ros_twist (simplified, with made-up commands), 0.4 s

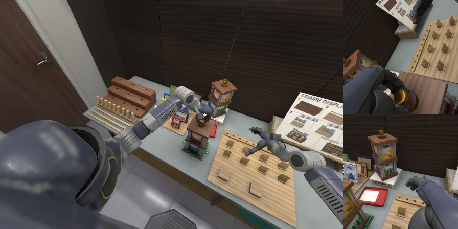R 584 -118 286, -1 58 -81, 100 2 0, 96, tips 15 -31 112, 21 124 112, 4 125 113, -13 125 109, -29 120 90. L 584 128 296, 0 0 -100, -78 63 0, 15, tips 16 -33 124, 23 -65 125, 6 -61 125, -10 -43 56, -22 -41 51. Base. Head 30 48. Camera 103 38 874, 57 33 -75, 50 -87 0

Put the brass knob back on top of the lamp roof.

right_twist: {linear: {x: 0.000, y: 0.000, z: 0.000}, angular: {x: 0.00, y: 0.00, z: 0.00}}
right_gripper: {position: 0.096}
right_thumb: {thumb_x: 0.000, thumb_y: 0.000, thumb_z: 0.000}
right_index: {index_x: 0.000, index_y: 0.000, index_z: 0.000}
right_middle: {middle_x: 0.000, middle_y: 0.000, middle_z: 0.000}
right_ring: {ring_x: 0.000, ring_y: 0.000, ring_z: 0.000}
right_little: {little_x: 0.000, little_y: 0.000, little_z: 0.000}
left_twist: {linear: {x: 0.008, y: -0.001, z: -0.001}, angular: {x: 0.00, y: -0.01, z: -2.03}}
left_gripper: {position: 0.000}
left_thumb: {thumb_x: -0.003, thumb_y: 0.000, thumb_z: 0.000}
left_index: {index_x: 0.001, index_y: 0.005, index_z: 0.000}
left_middle: {middle_x: 0.000, middle_y: 0.000, middle_z: 0.000}
left_ring: {ring_x: 0.000, ring_y: 0.000, ring_z: 0.000}
left_little: {little_x: 0.000, little_y: 0.000, little_z: 0.000}
cmd_vel: {linear: {x: 0.000, y: 0.000}, angular: {z: 0.000}}
head: {pan: 0.00, tilt: 0.00}
